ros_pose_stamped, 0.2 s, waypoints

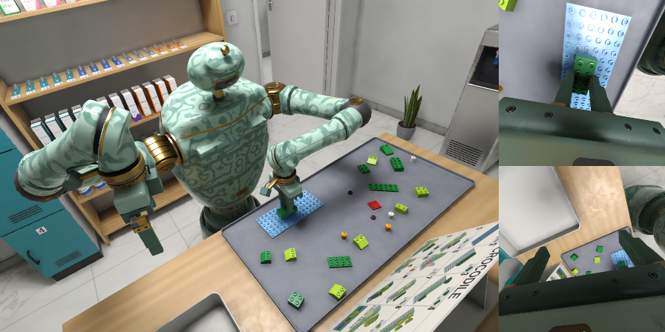R 440 -365 1151, -1 -1 -100, -96 29 1, 110. L 391 22 863, 0 1 -100, -99 13 0, 25. Base. Camera 855 -390 1542, -66 42 -62, 61 78 -13
right_pose: {position: {x: 0.4400, y: -0.3650, z: 1.1515}, orientation: {x: 0.595, y: -0.804, z: 0.001, w: 0.005}}
right_gripper: {position: 0.1100}
left_pose: {position: {x: 0.3906, y: 0.0221, z: 0.8626}, orientation: {x: -0.658, y: 0.753, z: 0.003, w: 0.000}}
left_gripper: {position: 0.0245}
base: {forward: 0.0000, left: 0.0000, turn_left: 0.000}

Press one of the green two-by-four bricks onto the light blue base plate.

right_pose: {position: {x: 0.4401, y: -0.3648, z: 1.1519}, orientation: {x: 0.595, y: -0.804, z: 0.001, w: 0.005}}
left_pose: {position: {x: 0.3797, y: 0.0126, z: 0.8574}, orientation: {x: -0.676, y: 0.737, z: 0.002, w: -0.002}}
left_gripper: {position: 0.0003}
